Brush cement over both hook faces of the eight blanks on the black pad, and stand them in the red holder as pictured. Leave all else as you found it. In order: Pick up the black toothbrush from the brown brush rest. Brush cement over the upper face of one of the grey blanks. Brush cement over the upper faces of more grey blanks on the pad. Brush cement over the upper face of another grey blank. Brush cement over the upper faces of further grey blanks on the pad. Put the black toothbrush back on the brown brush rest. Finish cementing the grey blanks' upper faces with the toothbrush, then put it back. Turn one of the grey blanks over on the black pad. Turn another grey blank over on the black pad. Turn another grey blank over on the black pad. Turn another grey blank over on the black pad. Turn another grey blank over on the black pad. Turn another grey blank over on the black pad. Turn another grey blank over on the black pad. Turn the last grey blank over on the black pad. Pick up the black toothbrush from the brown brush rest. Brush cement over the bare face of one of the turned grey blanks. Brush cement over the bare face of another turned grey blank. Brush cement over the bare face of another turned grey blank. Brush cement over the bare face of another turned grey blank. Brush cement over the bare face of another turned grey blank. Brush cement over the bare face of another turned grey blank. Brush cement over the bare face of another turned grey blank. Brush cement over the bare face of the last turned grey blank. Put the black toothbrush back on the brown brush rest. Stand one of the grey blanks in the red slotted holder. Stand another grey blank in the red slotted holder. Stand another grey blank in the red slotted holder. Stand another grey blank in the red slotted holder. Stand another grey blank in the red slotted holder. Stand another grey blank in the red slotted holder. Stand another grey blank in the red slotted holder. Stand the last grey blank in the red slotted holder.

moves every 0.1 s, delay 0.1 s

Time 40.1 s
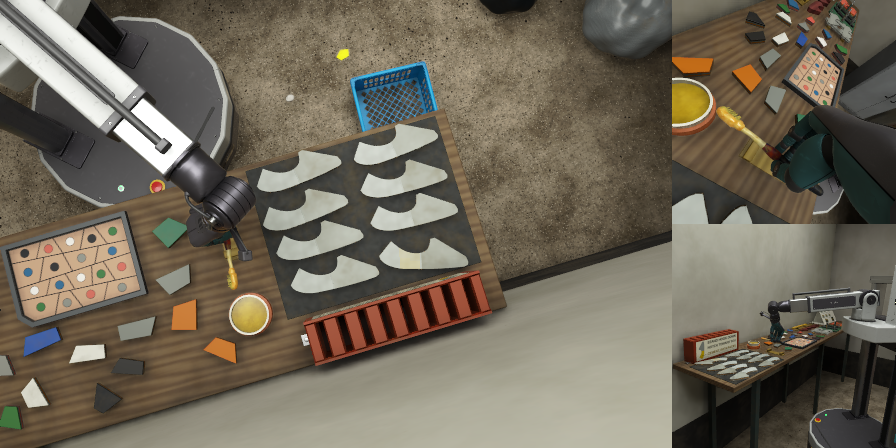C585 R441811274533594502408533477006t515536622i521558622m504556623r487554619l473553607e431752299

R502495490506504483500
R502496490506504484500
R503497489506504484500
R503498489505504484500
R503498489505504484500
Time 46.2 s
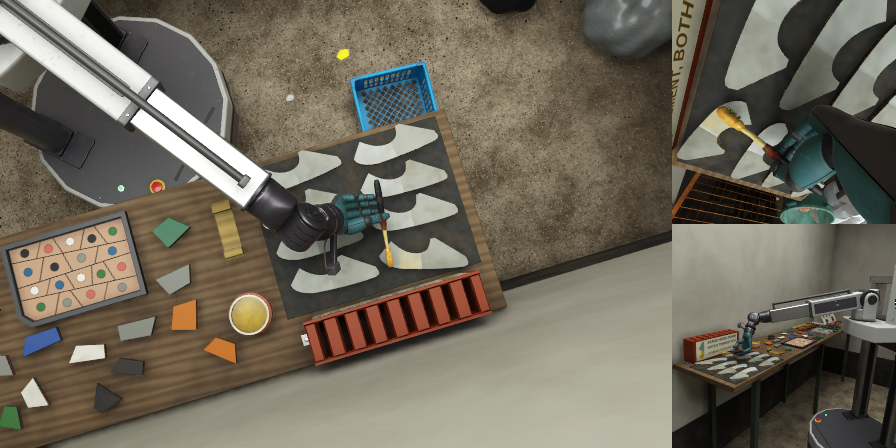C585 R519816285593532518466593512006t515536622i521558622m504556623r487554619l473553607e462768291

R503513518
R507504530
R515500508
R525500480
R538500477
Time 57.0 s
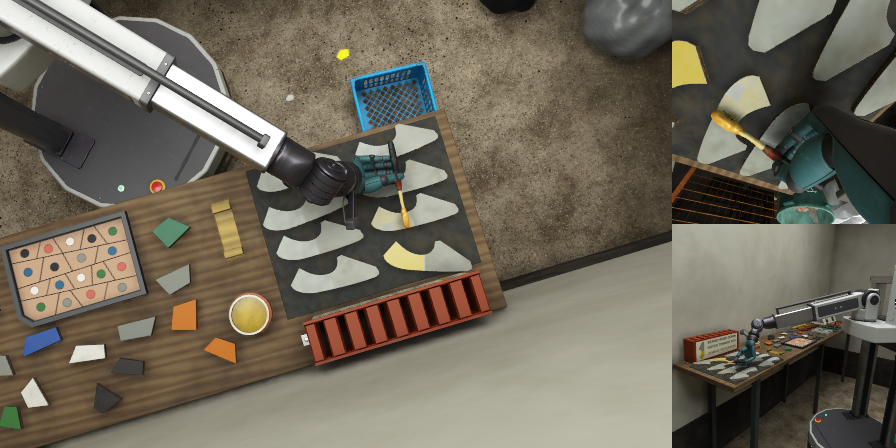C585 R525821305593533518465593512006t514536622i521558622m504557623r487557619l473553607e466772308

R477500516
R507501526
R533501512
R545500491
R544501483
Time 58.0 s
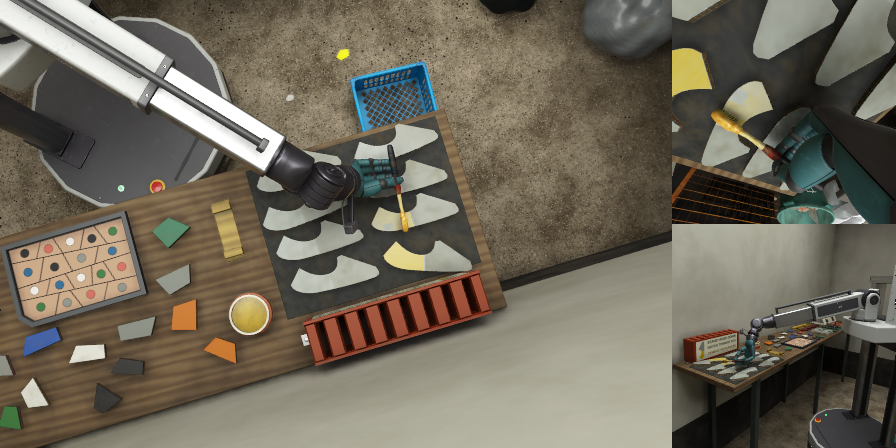C585 R521821303593533518465593512006t514536622i521558622m505557623r487557619l473553607e460772307

R478500519
R510500527
R534501511
R546501490
R544501482
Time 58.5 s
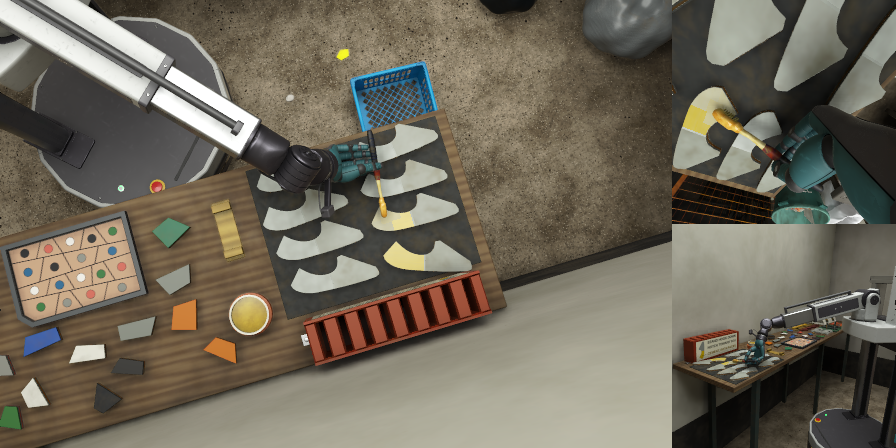C585 R519821311593533518465593512006t514536622i521558622m505557623r487557619l473553607e460772314

R532500485
R496499488
R462499490
R447500497
R453500507
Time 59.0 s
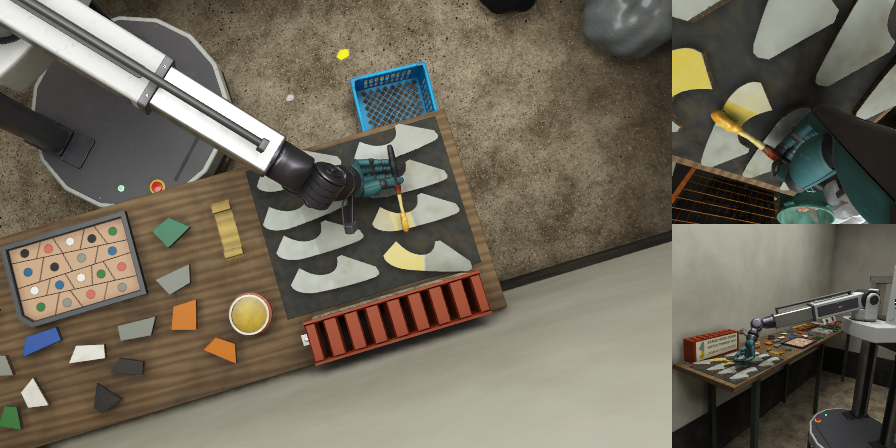C585 R521821303593533518465593512006t514536622i521558622m505557623r487557619l473553607e460772307

R479500519
R509500526
R533501510t503516493
R544501490
R541501486
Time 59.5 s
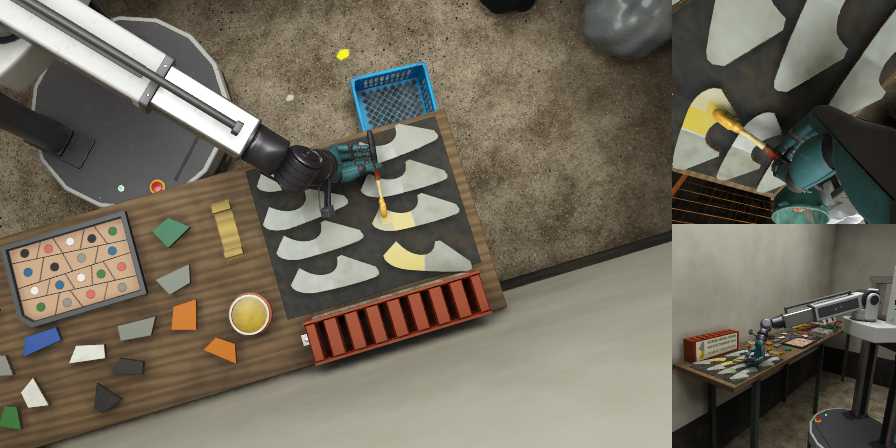C585 R521821310593533518465593512006t515536622i521558622m505557623r487557619l473553607e466772312

R527500491
R493499491
R462499490
R450499496
R453498503
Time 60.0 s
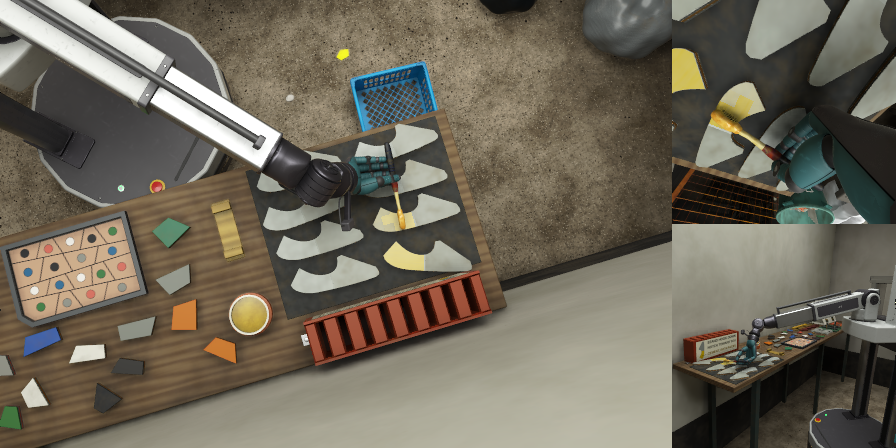C585 R520821304593533518465593512006t515536622i521558622m505557623r487557619l473553607e459772309

R465488503
R474478498
R473480485500501501500
R467487474
R463493469501502500500
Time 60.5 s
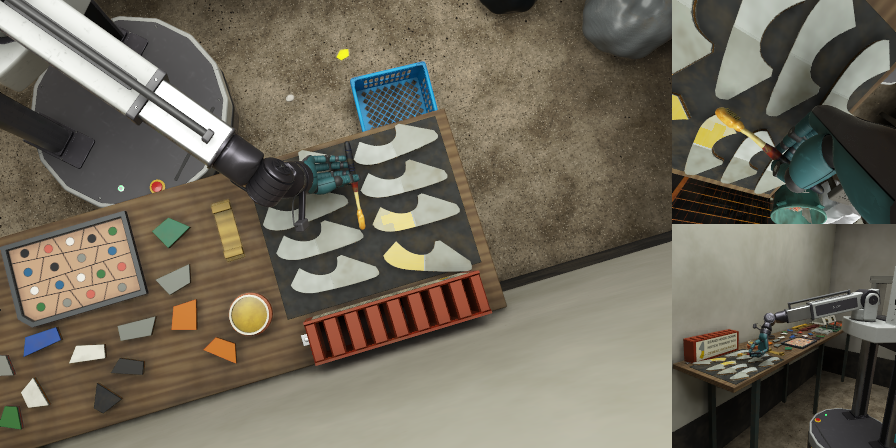C585 R503814303593533517464593512006t515537621i521558622m505556623r487556619l473553607e446765308

R462495467
R462496467500502500500
R462496466500502500500
R462496466500502500500
R462496466
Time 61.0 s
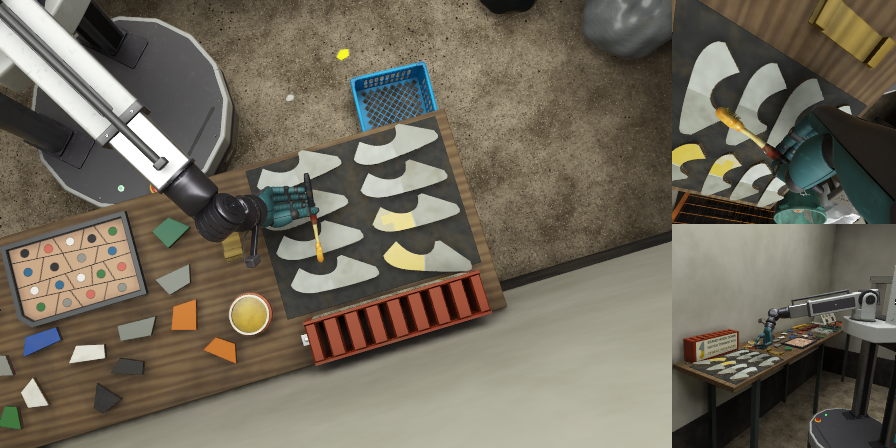C585 R482811286593533515465593514006t515537621i521558622m505556623r487556619l473553607e427763295

R462496467500502500500
R462496467
R463496467500502500500
R463497466t501515494
R467503469500502501500
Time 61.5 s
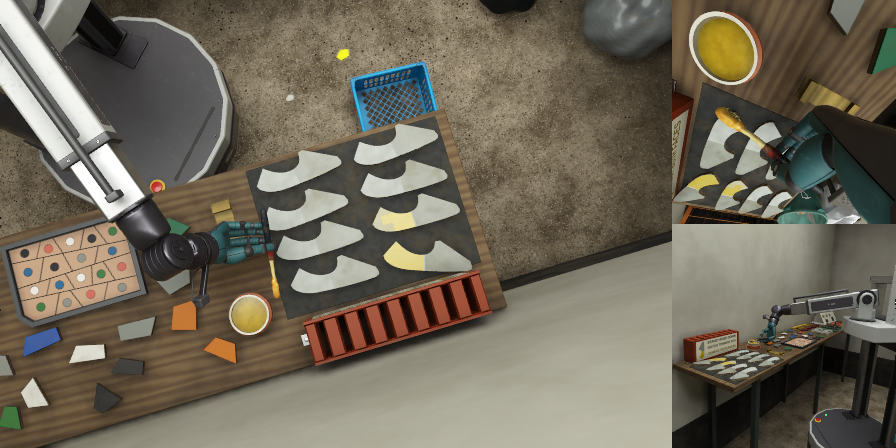C585 R460808267594533512466593515006t515537621i521558622m505556623r487556619l473553607e409761281

R475510474
R486516482500501500500
R496518490
R500512496
hold
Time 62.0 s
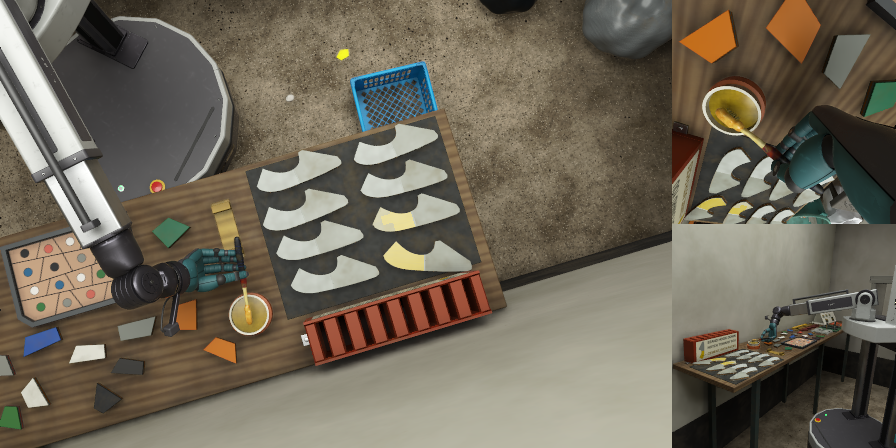C585 R449814255594532510466593516006t515537621i521558622m505556623r487556619l473553607e400766271

hold
hold
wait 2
R502500500
hold
hold
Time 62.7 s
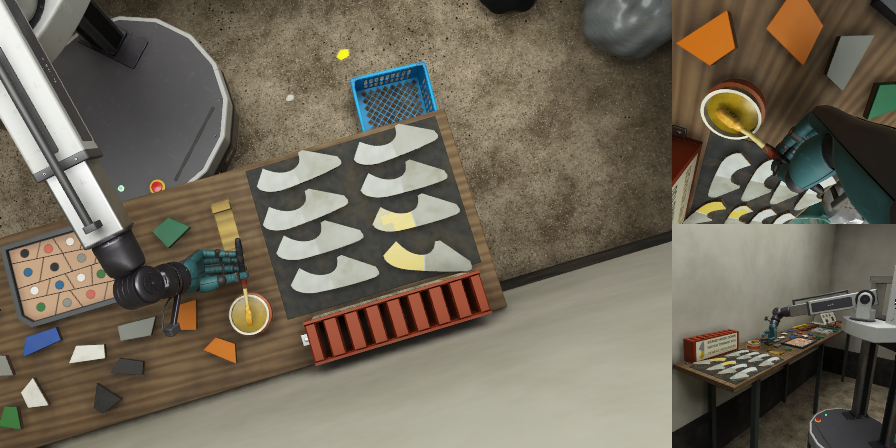C585 R449815255594533510466593516006t515537621i521558622m505556623r487556619l473553607e400766271

hold
R501490502500500501500
R503481505
R516483514
R531489523501499500500
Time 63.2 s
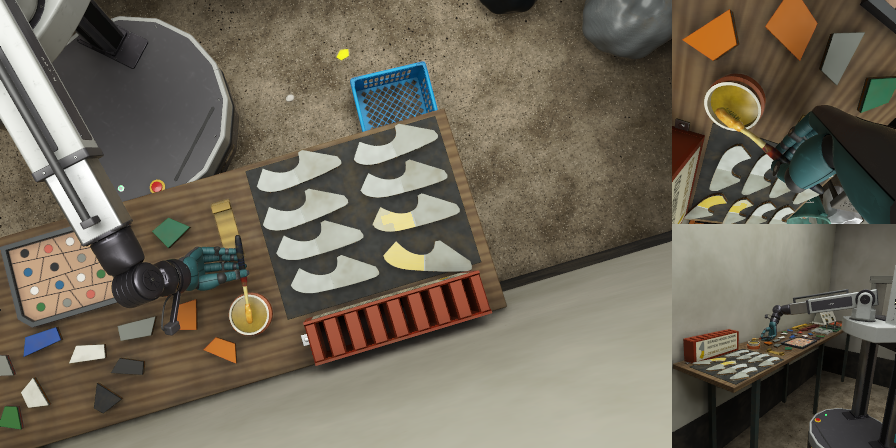C585 R450810257594534510465592516006t515537621i521558622m505556623r487556619l473553607e401763272

R540496527501498501500
R542501528500498500500
R542503529500498500500
R543503529500498500500
R542503528500498500500t500515495m500493497
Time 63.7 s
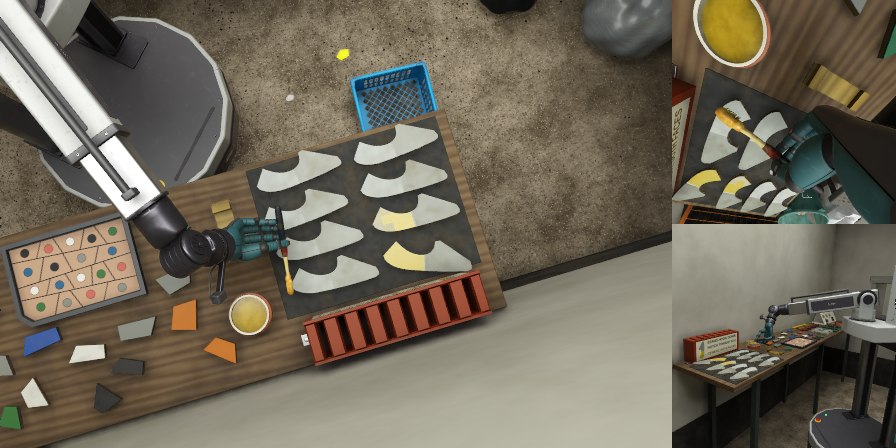C585 R474809274593534513464592515006t515537621i521558622m505556623r487556619l473553607e422761286

R543503529500498500500
R542503528500498499500
R542503528500498499500
R542503528501498500500
R543503529501498500500
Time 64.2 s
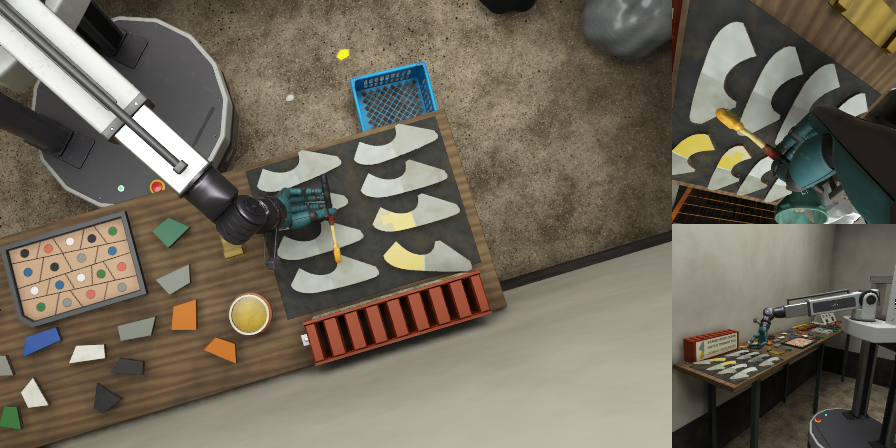C585 R497810290592534517463592514006t515536622i521558622m504556623r487556619l473553607e442762297

R540507527
R537511525500499500500
R530511519
R520509513
R510505506t500515494r500501500
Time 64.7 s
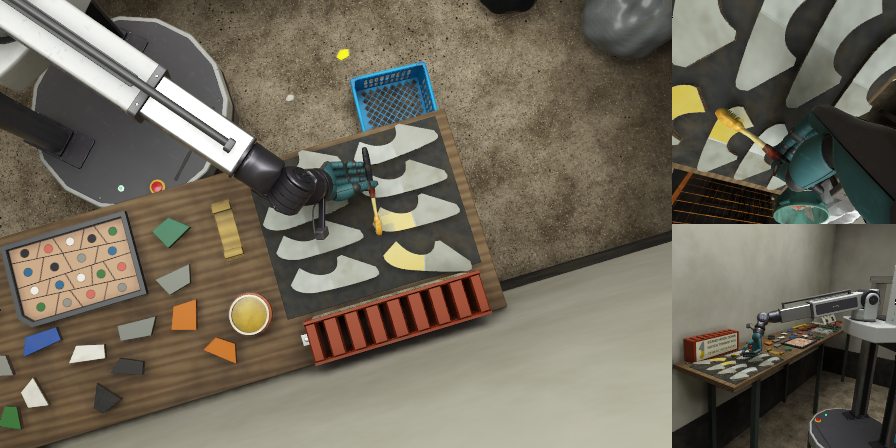C585 R514815302592534518463592513006t515536622i521558622m504556623r487556619l473553607e456766305

hold
Rt499515494r501499500
hold
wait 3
R499500499
hold
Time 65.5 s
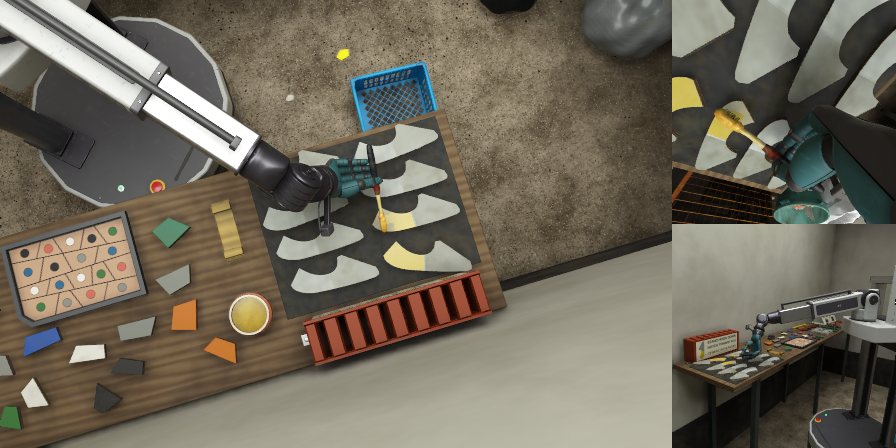C585 R516815303592534518463592513006t514537622i521558622m504556623r488556619l473553607e458767306

hold
Rt501515494
hold
R500506499501500499500
R500516500502500499500
R500517510502500499500
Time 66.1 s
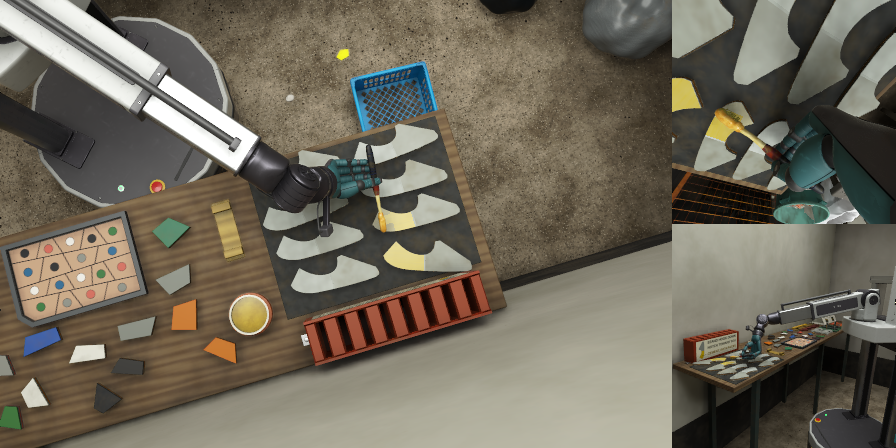C585 R516817303593533518464592514006t514536622i521558622m504556623r488556619l473553607e458768306

R499508528
R505502523
R520500495
R537501484501500500500
R547501495
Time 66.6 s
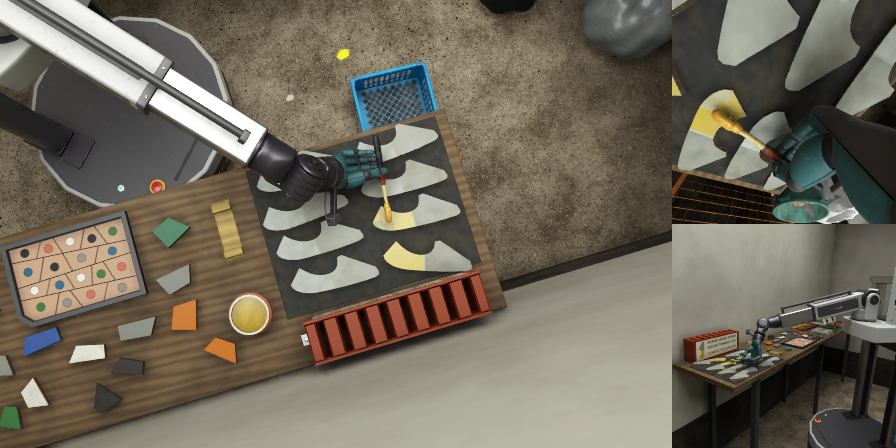C585 R521821307593532519465592515006t514536622i521557622m504556623r488557620l473553607e461772311

R529500499
R489499489
R457499485
R446499491t502516493i500494498r500497499
R462500507
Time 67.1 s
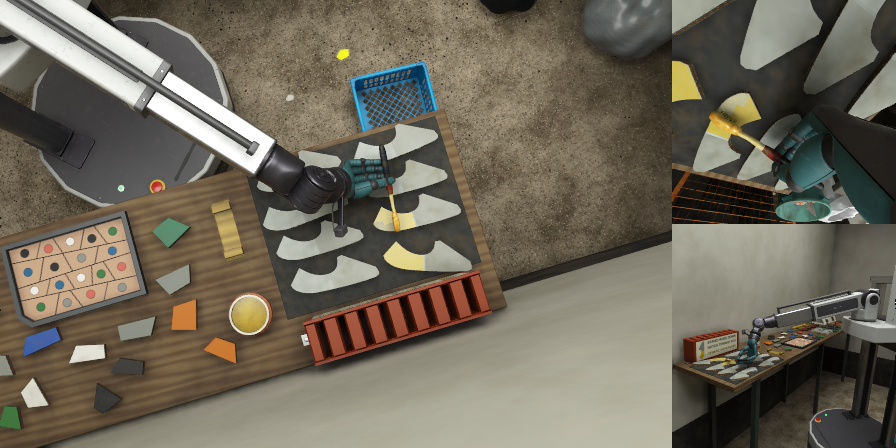C585 R520821303593532519465592516006t514536622i521557622m504556623r488557620l473553607e465772306

R492501524
R521501521
R541501501
R546501486
R541500485
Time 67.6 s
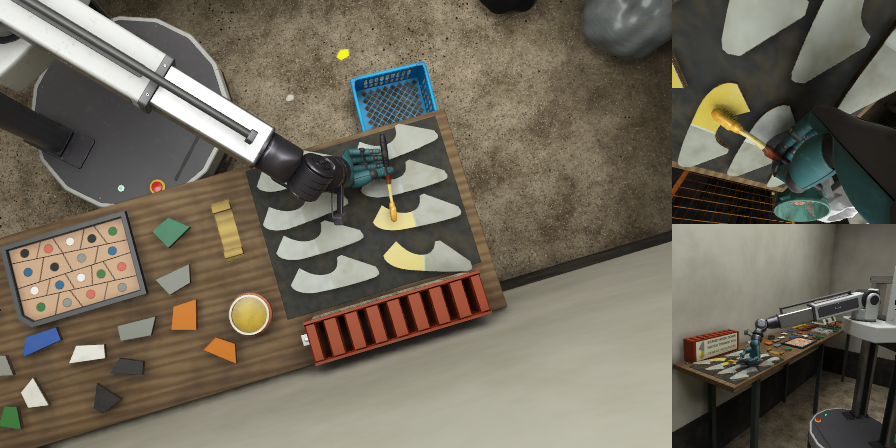C585 R527821307593532519465592516006t514536622i521557621m504556623r488557620l473553607e469773309

R516499487
R478500488t503516494
R452500492
R446499500
R464499512
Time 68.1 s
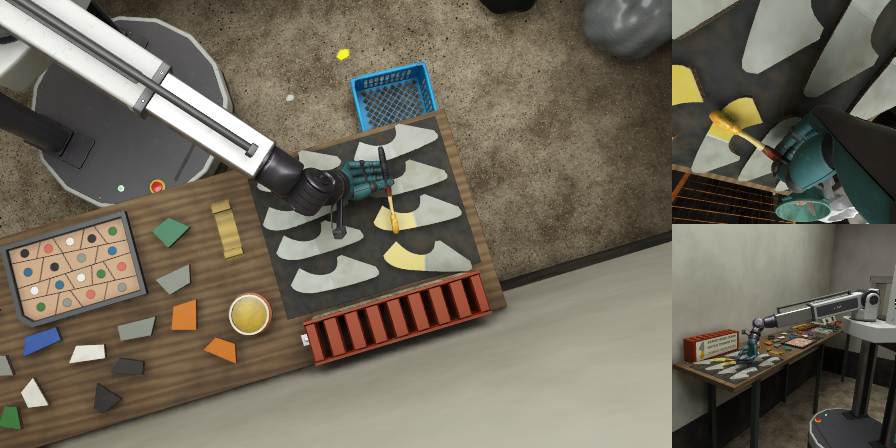C585 R519821303593532519465592516006t514536622i521557621m504556623r488557620l473553607e464773305

R494500526
R522501521
R541502500
R546501485
R542500483
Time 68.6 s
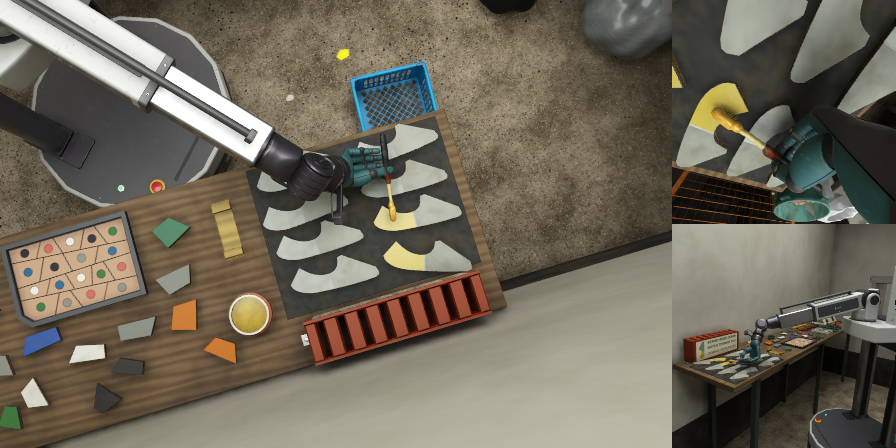C585 R525821308593532519465592516006t515536622i521557621m504556623r488556620l473553607e464772311

R515500486
R477500488
R452499493
R446499501
R464500512
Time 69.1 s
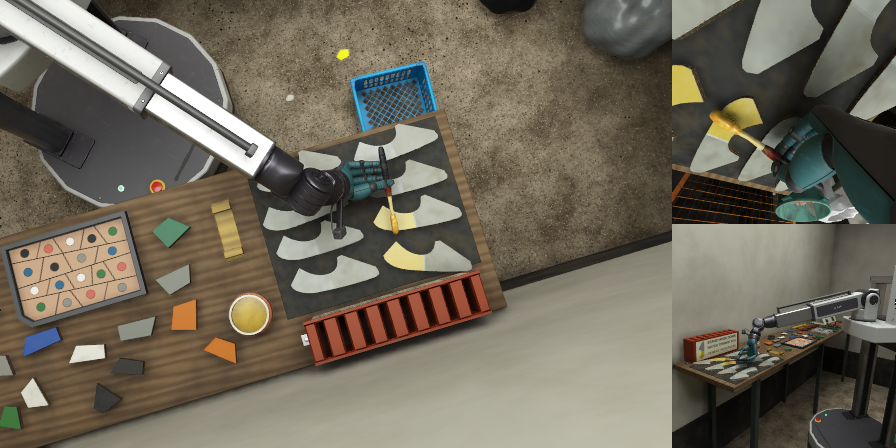C585 R519821303593532519465592516006t514536622i521557621m504556623r488556620l473553607e464772305

R495501525
R523501520
R541501500
R544501487
R537500488
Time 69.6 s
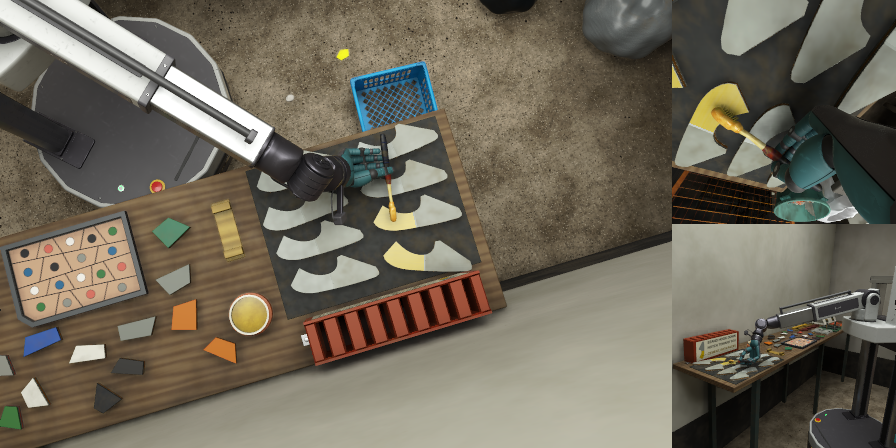C585 R525821308593532519465592516006t515536622i521557621m504556623r488556619l473553607e464772311

R511499491
R476500490
R453500492
R450499500
R458493503t504517494i500495499r500497499
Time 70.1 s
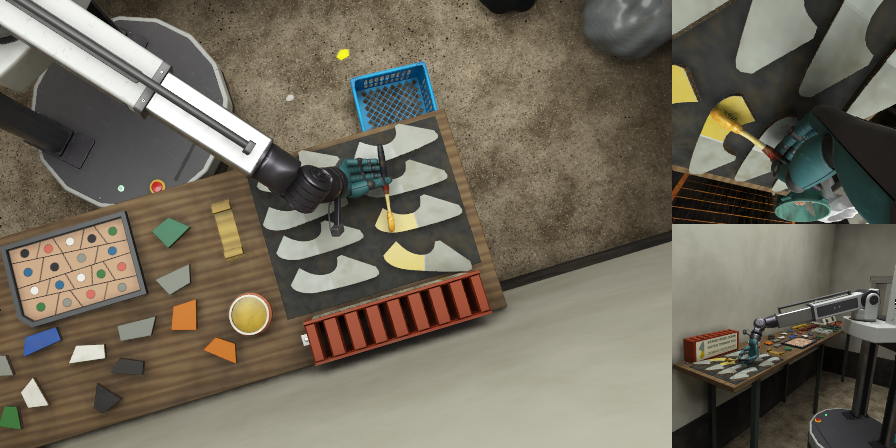C585 R516821304593532519465592516006t515536622i521557621m504556623r488556619l473553607e458772307

R471481501
R475478491t503516494i499493498
R469483480500501500500t500515494i499490497r500500501
R463491471500502500500
R461494468500502500500t499515494r500499500
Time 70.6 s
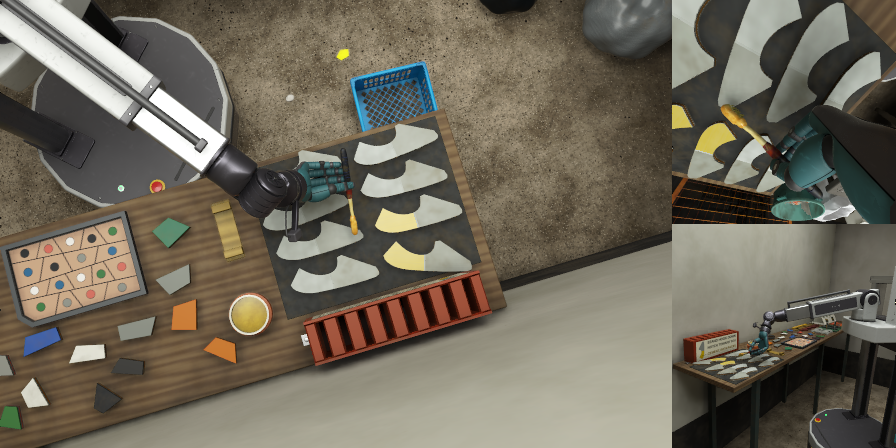C585 R500813299593532518465592516005t516537622i521559622m504556623r488554619l473553607e445765305

R461495468
R461496467500502500500
R461496466
R462496467500502500500
R462496468
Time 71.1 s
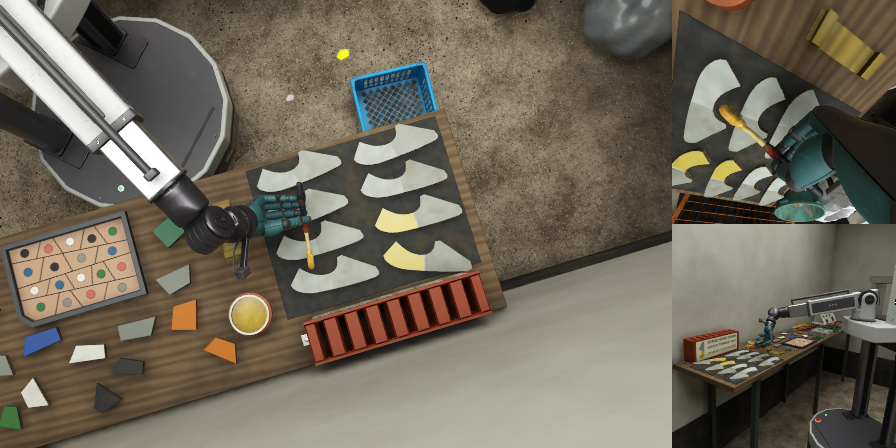C585 R478810281594532515466592517005t516537622i522559622m504556623r487554619l473553607e425763292

R462496467500502501500
R462496467500502501500
R461496467500502500500
R464500468
R470507471499502500500
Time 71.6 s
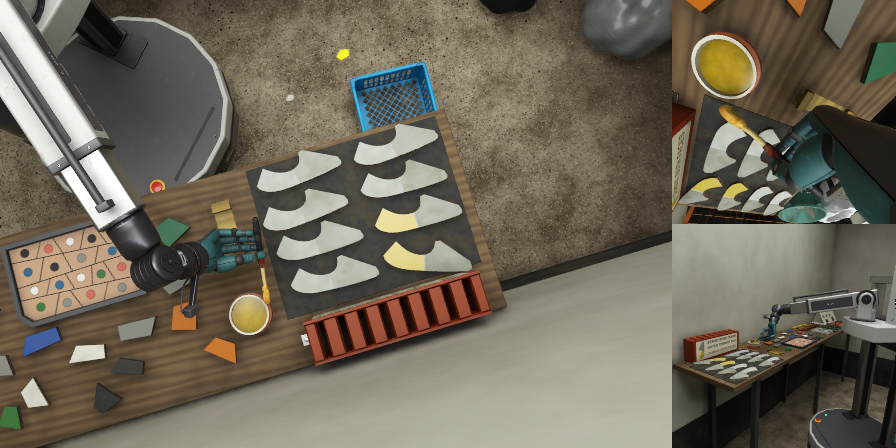C585 R454808262594532512467592519005t516537622i522559622m504556623r487554619l473553607e404761276

R479513477
R490518486
R498515493
R501508498
hold
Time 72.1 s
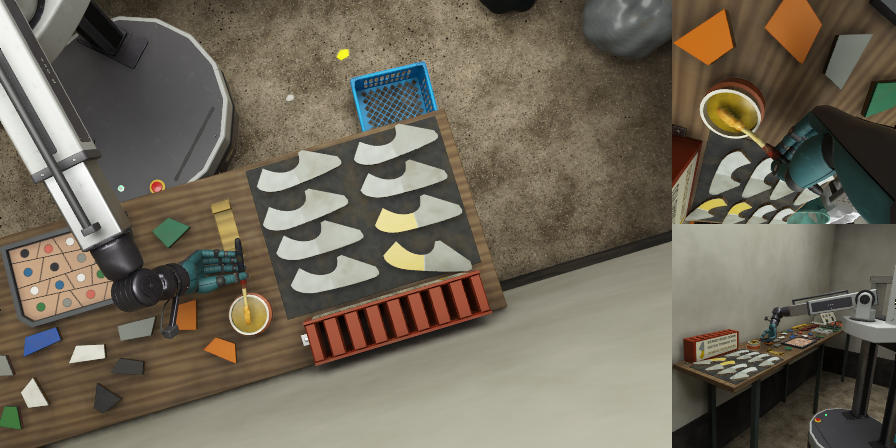C585 R448815255594532511467593518006t515536622i522558622m504556623r487555620l473553607e399767270

R501500500
hold
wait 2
R502500500
hold
Rt499515494i499492498r500497499
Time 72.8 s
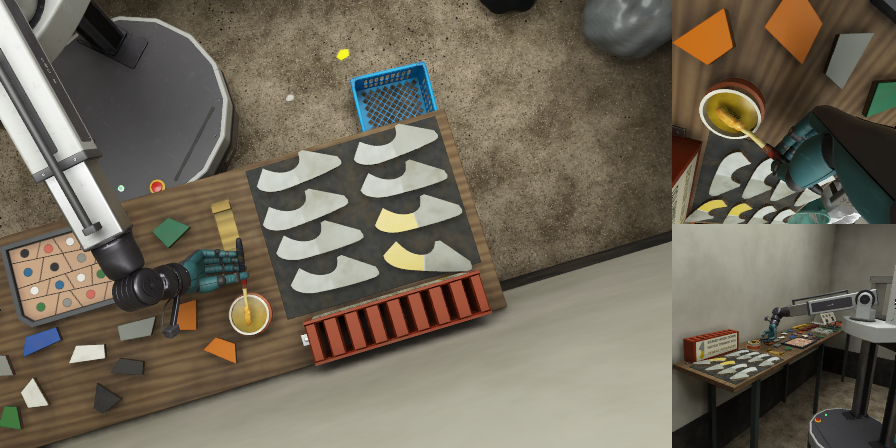C585 R449815255594532510467593518006t515536622i522558622m504556623r487555620l473553607e400766270

hold
hold
R500491502501500501500
R502482506
R513483517
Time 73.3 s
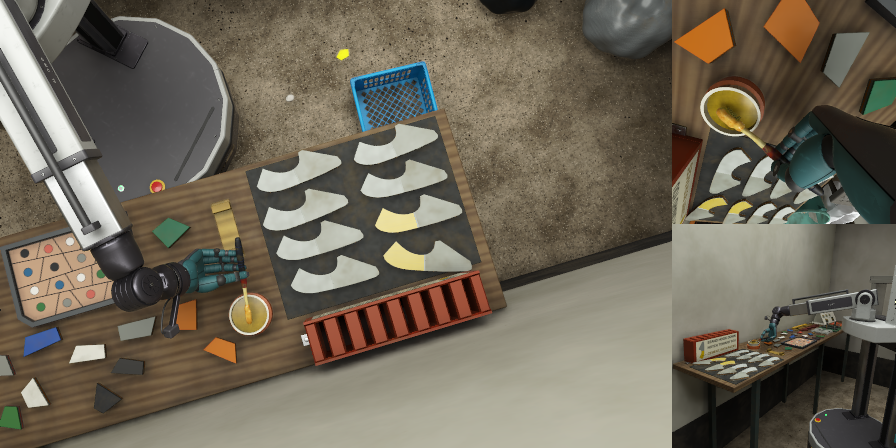C585 R449812256594533510466592519006t515536622i521558622m504555623r487554619l473553607e400765271

R525489527500499500500
R532496533500498500500
R533501535500498500500
R534502536500498500500
R534502536
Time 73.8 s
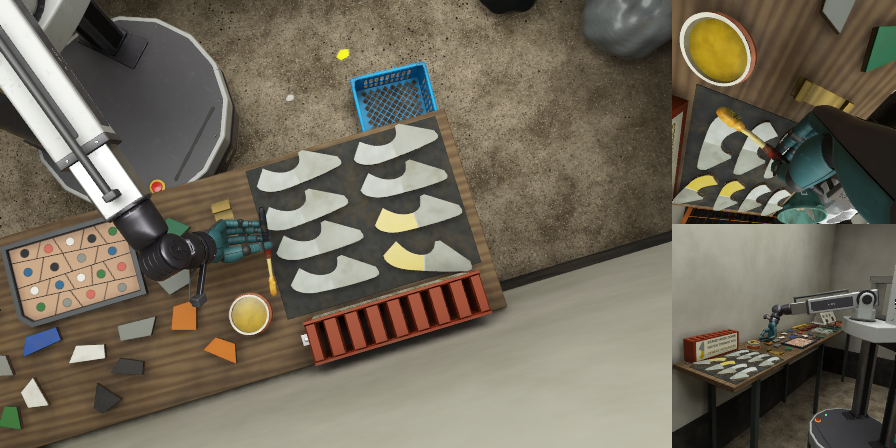C585 R465808274594533513465592518006t515536622i521558622m504555623r487554619l473553607e413761286

R534503535501498500500
R534503535
R533502535500498500500
R533502535500498500500
R534502534500498500500
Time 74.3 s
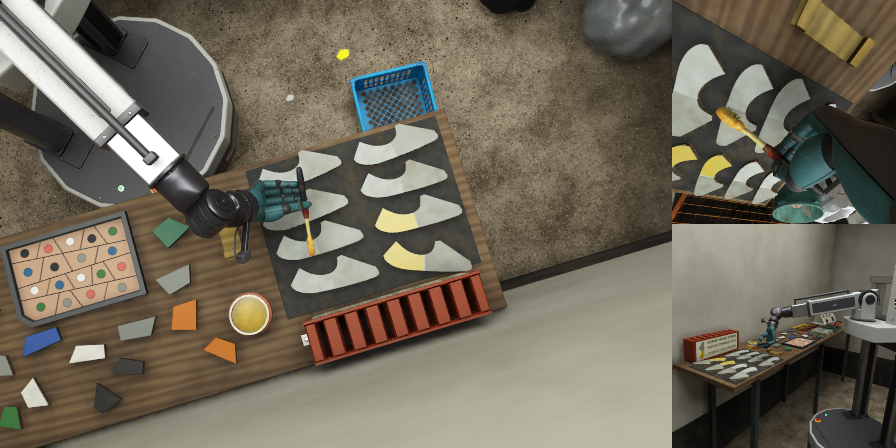C585 R482810292593533515464592517006t515536622i521558622m504555623r487554619l473553607e425761299

R534502534
R533503535500498500500
R533504535
R532507533
R530510530501499499500
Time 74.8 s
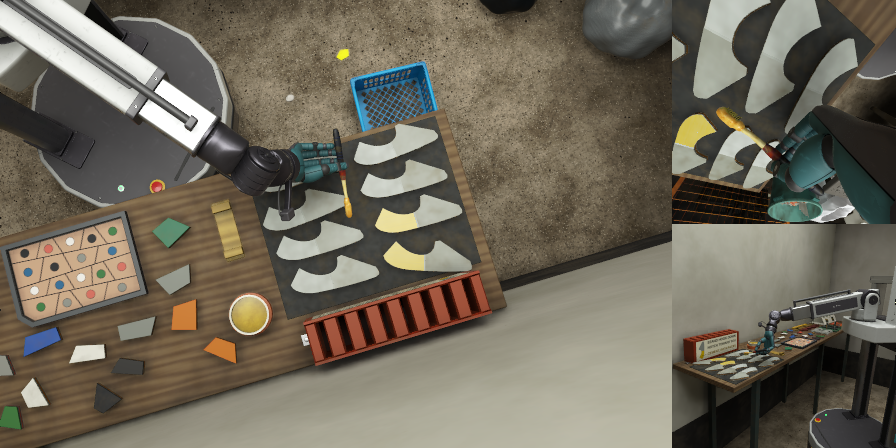C585 R500811312593534517464592516006t515536622i521558622m504555623r487554619l473553607e441763314

R523510523
R516509515
R508505507
hold
hold
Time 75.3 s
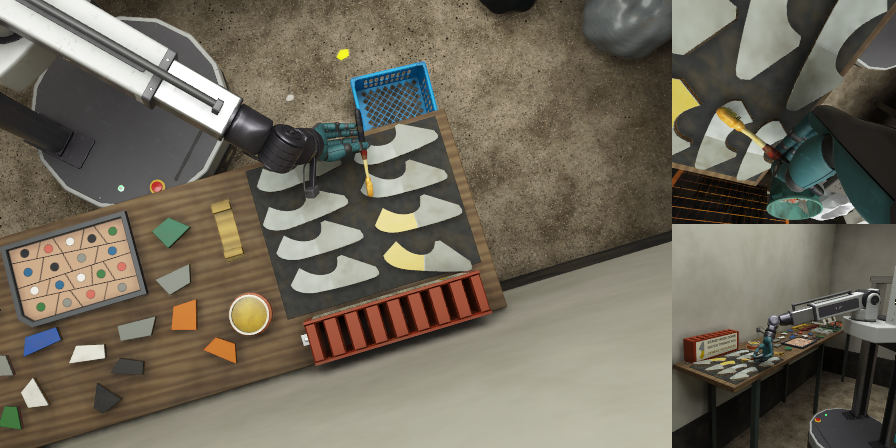C585 R510815321593533518464592516006t515536622i521558622m504555623r487554619l473553607e451767322

hold
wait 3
R499500498
hold
Rt499516493m500494497r501498499
hold
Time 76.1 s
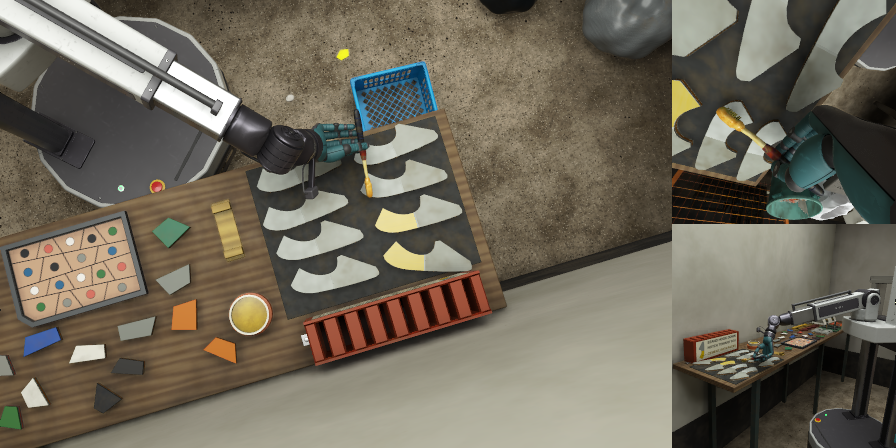C585 R509815321593533519464592516006t515536622i521558622m504555623r487554619l473553607e450767322

hold
R502511500498499500500
R502520503497498500500
R500515519498499500500
R500505530
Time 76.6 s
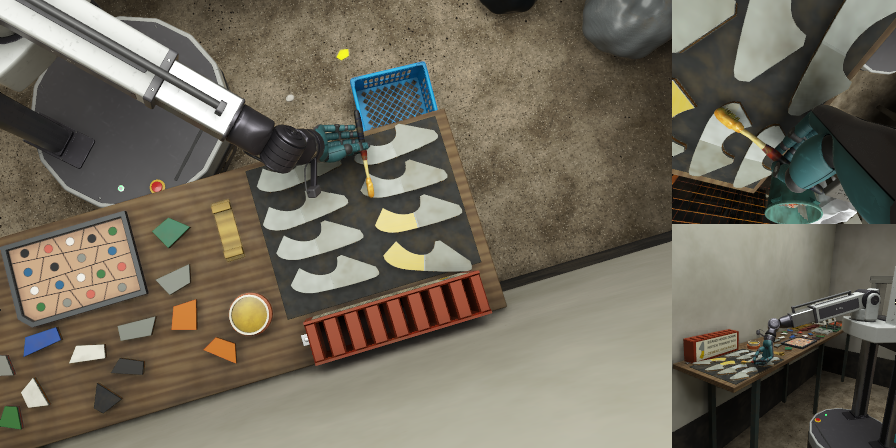C585 R510821323592533519464592513006t514535622i521557622m504555623r487555619l473553607e451770323

R513500511i500495498
R529500486
R543501486
R544500499
R510500496
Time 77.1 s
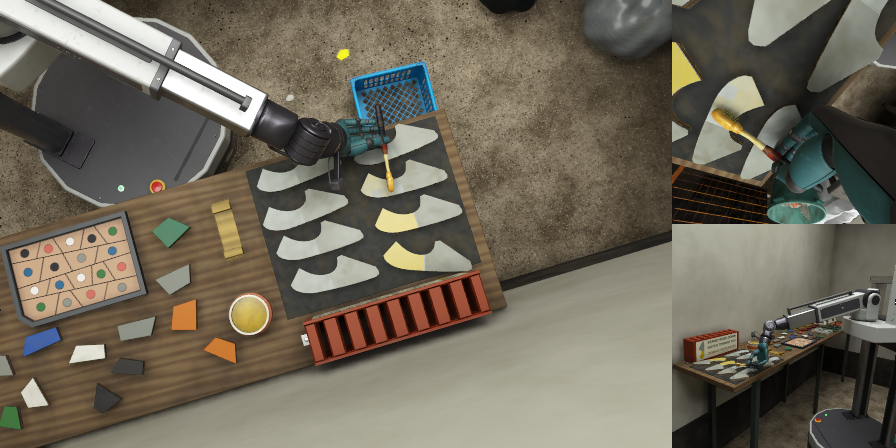C585 R523821325592533519464592513006t514535622i521556621m504555623r487555620l473553607e462772325

R470500485
R449499487
R451499498500500500500
R477500515t501517493
R507501525
